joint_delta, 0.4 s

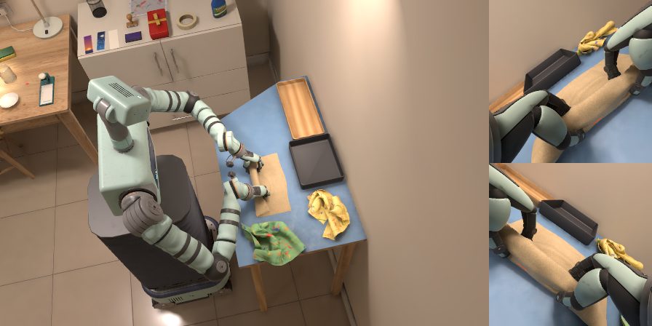R joints 39 37 -54 115 48 -93 106, 437 -72 17, -4 23 -97, 100 -4 -5, 19, tips 13 23 104, 18 53 105, 4 55 105. L joints 41 32 -54 112 48 -92 101, 441 39 18, -6 -22 -97, -100 4 5, 19, tips 13 -22 104, 17 -52 104, 3 -55 105. Torso joints 283. Base. Camera 356 -901 1616, 3 53 -85, 98 -20 -9

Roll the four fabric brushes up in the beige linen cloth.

R544496527450676455487497t500501500i500499500m500499499 L545489525445669442493490t500493499i500504500m500502500 B500500500
